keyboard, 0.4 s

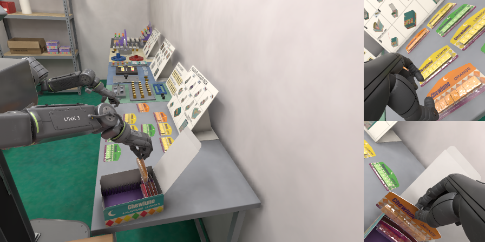R -100 470 597, 9 100 4, 90 -10 43, 0, tips 13 35 104, 20 44 105, 5 44 105, -9 35 47, -18 35 43. L -355 578 1144, 3 100 1, -98 3 -19, 18, tips 14 -18 91, 14 -61 92, 5 -37 62, -9 -34 55, -18 -33 50. Base. Camera 643, 3 49 87, 100 -6 0

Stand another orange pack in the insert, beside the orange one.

L> a1 f10 w1
